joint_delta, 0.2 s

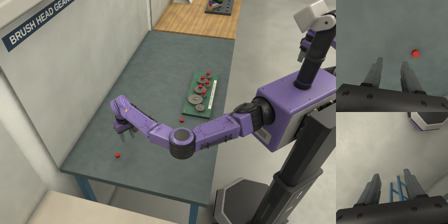R joints 137 105 61 115 -38 -141 63, 362 -491 181, 0 0 -100, -9 100 0, 50. L joints 60 92 116 78 -55 -104 22, 410 642 91, 0 -1 -100, -5 100 -1, 40. Torso joints 767. Base. Camera -385 858 1063, 62 -34 -71, -50 -87 -1

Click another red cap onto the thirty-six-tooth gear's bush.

R500499500500500500500500 L505467482365487520385500 B500500500
